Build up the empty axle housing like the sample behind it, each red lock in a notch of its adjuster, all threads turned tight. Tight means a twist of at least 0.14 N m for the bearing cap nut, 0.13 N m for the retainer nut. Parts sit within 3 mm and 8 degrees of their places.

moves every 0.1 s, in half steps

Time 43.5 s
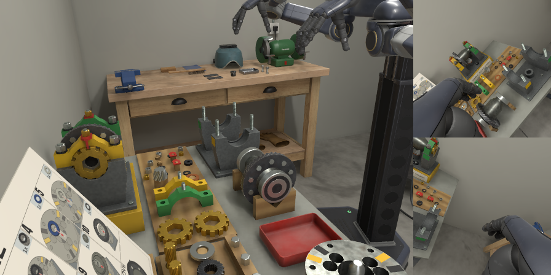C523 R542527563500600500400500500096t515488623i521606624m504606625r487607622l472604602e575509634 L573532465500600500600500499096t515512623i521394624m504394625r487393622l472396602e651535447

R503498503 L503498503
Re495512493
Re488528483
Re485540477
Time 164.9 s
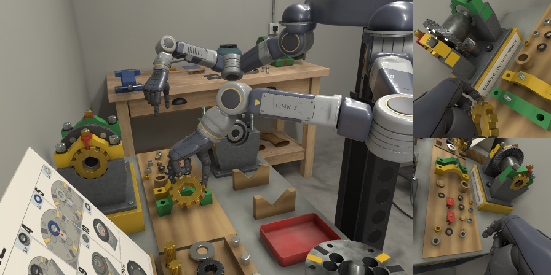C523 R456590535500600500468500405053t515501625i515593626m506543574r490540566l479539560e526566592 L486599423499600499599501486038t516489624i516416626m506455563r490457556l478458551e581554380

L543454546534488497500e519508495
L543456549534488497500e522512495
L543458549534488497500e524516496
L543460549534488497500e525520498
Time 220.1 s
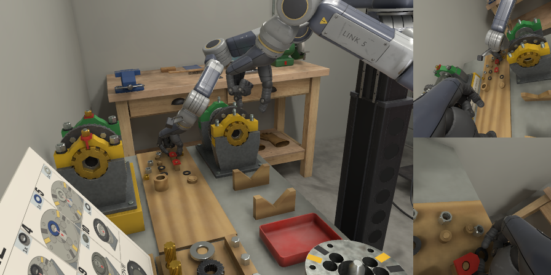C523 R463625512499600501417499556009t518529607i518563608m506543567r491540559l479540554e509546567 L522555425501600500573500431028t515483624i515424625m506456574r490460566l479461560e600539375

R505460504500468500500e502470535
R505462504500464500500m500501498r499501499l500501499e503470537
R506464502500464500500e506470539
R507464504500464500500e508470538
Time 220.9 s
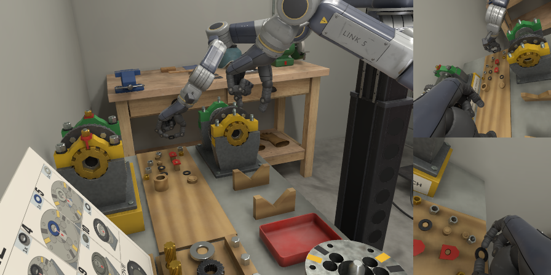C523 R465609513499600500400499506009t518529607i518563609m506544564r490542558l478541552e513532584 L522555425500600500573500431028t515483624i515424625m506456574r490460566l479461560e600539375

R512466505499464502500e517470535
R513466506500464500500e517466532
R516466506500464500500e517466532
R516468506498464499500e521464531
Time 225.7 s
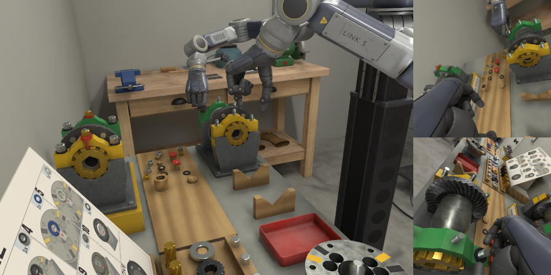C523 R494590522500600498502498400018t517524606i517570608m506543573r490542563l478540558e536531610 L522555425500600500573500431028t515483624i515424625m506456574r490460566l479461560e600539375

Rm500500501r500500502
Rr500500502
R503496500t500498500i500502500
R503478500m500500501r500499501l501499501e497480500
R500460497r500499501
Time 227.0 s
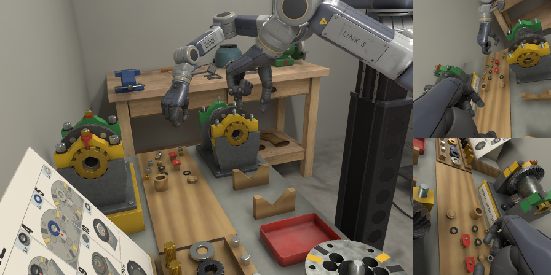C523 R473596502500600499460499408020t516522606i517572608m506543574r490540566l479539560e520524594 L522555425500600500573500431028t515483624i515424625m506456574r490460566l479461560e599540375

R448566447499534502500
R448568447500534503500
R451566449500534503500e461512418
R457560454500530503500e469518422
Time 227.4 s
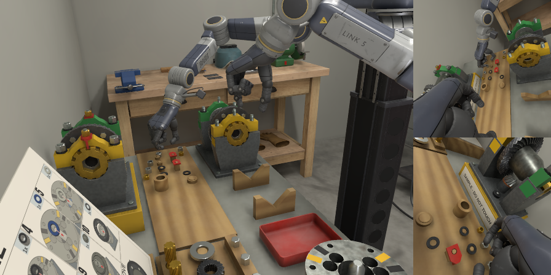C523 R462611490500600499438499421020t516522606i517572608m506543574r490540566l479539560e510527578 L522555425500600500573499431028t515483624i515424625m506456574r490460566l479461560e599540375

R468546466500522503500e480520439
R480532481500516500500e489518460
R491516492
hold
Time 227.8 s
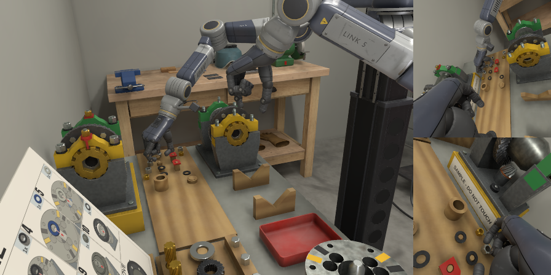C523 R458617486500600499431499427020t516522606i517572608m506543574r490540566l479539560e507531569 L522555425500600500573500431028t515483624i515424625m506456574r490460566l479461560e600540375

hold
hold
R502512501
R502526501
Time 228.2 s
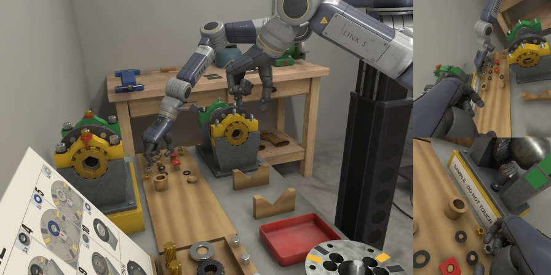C523 R458619486500600499431499427020t516522606i517572608m506543574r490540566l479539560e507531569 L522555425500600500573500431028t515483624i515424625m506456574r490460566l479461560e600539375

R503530503
R503530503499502502500
R502526501
R504522501
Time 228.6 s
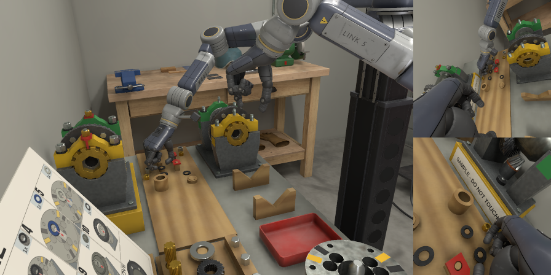C523 R458624486499600499431498428020t516522606i517572608m506543574r490540566l479539560e507536568 L522555425500600500573500431028t515483624i515424625m506456574r490460566l479461560e600539375

R503512503e498504490
hold
hold
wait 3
Rt501505500i501495500
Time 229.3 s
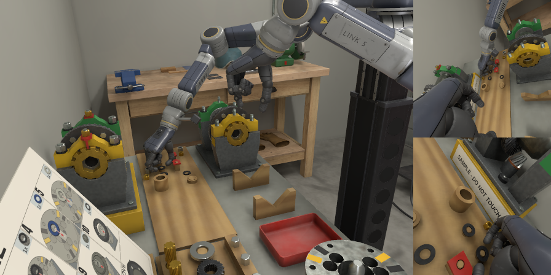C523 R458626486499600499431498428020t516522606i517572608m506543574r490540566l479539560e507536567 L522555425500600500573500431028t515483624i515424625m506456574r490460566l479461560e600539375

hold
Ri500495500
Ri500495500
Rt500501500i500495500
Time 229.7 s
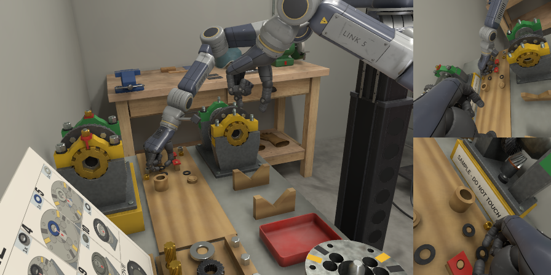C523 R458626486499600499431498428012t517527606i518565608m506543574r490540566l479539560e507536567 L522555425500600500573500431028t515483624i515424625m506456574r490460566l479461560e600539375

Rt500502500i501495500
Rt500503500i500497500
Rt500504500i500500499
Rt500501499i500497498m500500499
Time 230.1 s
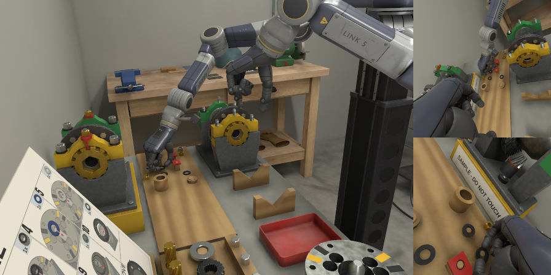C523 R458626486499600499431498428009t517529607i518563608m506543574r490540566l479539560e507536567 L522555425500600500573500431028t515483624i515424625m506456574r490460566l479461560e600539375

Rt500503498i501495497m500500497r500500498l500500498
Rr500500497l501500497
Ri501495499m500500497r500500497
Rm500500497r500500497l501500497
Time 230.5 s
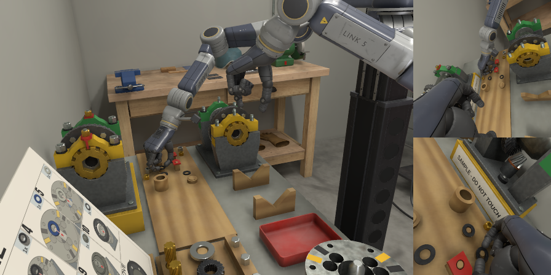C523 R458626486499600499431498428009t517529606i518563608m507543571r490540563l479539557e507536567 L522555425500600500573500431028t515483624i515424625m506456574r490460566l479461560e600539375

Rm500500497r500500497
Rm500500497r500500497l500500498
R502490501500498500500
R503470503500496500500m500500497r500501498l500501498
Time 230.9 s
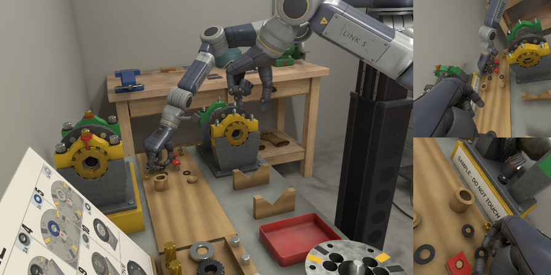C523 R458624486499600499431499427009t517530606i518563609m507543567r490540560l479539554e507536567 L522555425500600500573500431028t515483624i515424625m506456574r490460566l479461560e600539375

R514446509500488500500
R527430520500476500500
R543422530500470500500i501494497m500501499r499501499l500501499e517464558
R555422538500466500500e525466567
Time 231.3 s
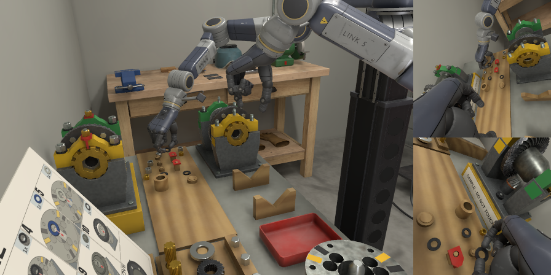C523 R465609490499600499446498416009t518530607i518563609m507544565r490541558l479540553e509529576 L522555425500600500573500431028t515483624i515424625m506456574r490460566l479461560e600539375

R561426543500464500500
R562430544500464500500r500502499
R564432545501464498500
R567434548500464497500e540494559
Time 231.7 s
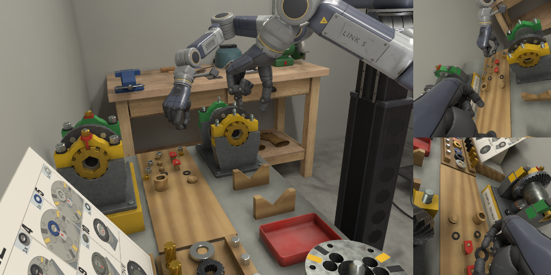C523 R478594500499600499470499405009t518530607i518563609m507544565r490543557l478541552e518525592 L522555425500600500573500431028t515483624i515424625m506456574r490460566l479461560e600540375

R568436549500464497500e542492556 Le500498500
R570440550500464500500e544494550
R573444550500464500500e544496544
R573448553500464497500e547494544
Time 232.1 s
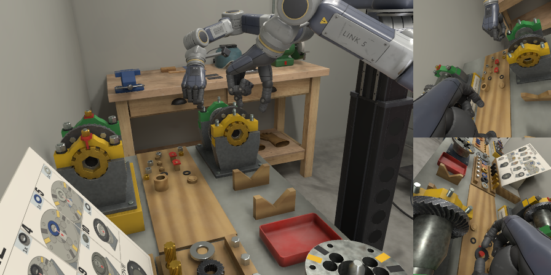C523 R494581511499600498497498400009t518530607i518563609m507544565r490543557l478541552e528522604 L522555425500600500573500431028t515483624i515424625m506456574r490460566l479461560e600540375

R575452554500464497500
R577458554501464498500
R581470556501464498500e548504532
R581484559501464498500e554504535
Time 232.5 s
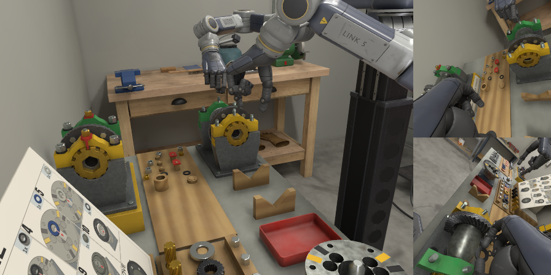C523 R508574521499600499521499402009t518530607i518563609m507544565r490543557l478541552e540522613 L522555425500600500573500431028t515483624i515424625m506456574r490460566l479461560e599540375

R575508554501464498500e548518530
R561540543500466497500e533532517
R540556528500472497500e516538508
R518548513501480498500e497528497
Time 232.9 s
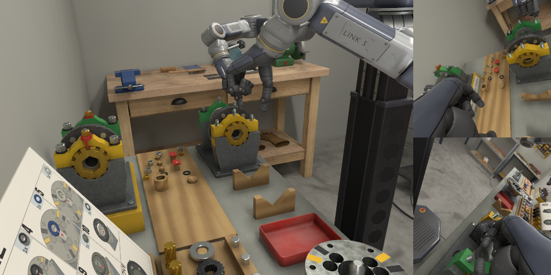C523 R521580530500600498544498410009t518530607i518563609m507544565r490543557l478541552e548528617 L522554425500600500573500431028t515483624i515424625m506456574r490460566l479461560e600539375

R505532504501488498500e489516494
hold
R503502500
hold
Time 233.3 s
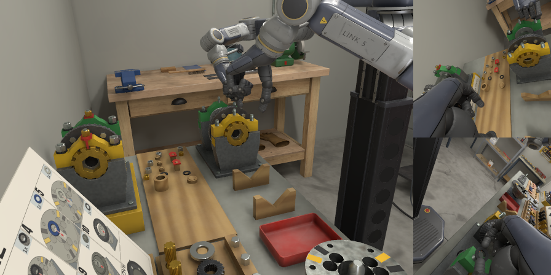C523 R522585531501600499549498413009t518530607i518563609m507544565r490543557l478541552e547530616 L522555425500600500573500431028t515483624i515424625m506456574r490460566l479461560e600539375

hold
R500502500
R500506497
R500512497
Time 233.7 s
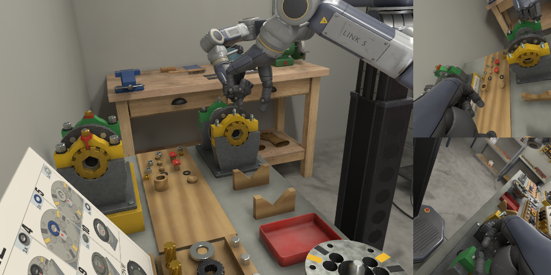C523 R522586530501600499549498413009t518530607i518563609m507544565r490543557l478541552e547531616 L522555425500600500573500431028t515483624i515424625m506456574r490460566l479461560e600539375

R501518498
R503518500
R502516501500500503500
hold
